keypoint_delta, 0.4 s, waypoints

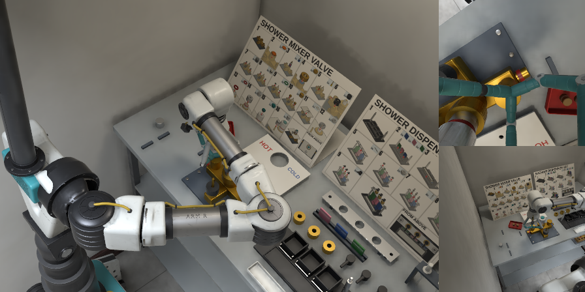R 39 1359 1001, 0 100 1, 37 -1 93, 0, tips 0 -5 165, 4 1 166, -4 1 166. Camera 1417, 3 79 62, 100 -4 0

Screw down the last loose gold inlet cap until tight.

R524505501495500486506501513t500514491i481490488m518490488
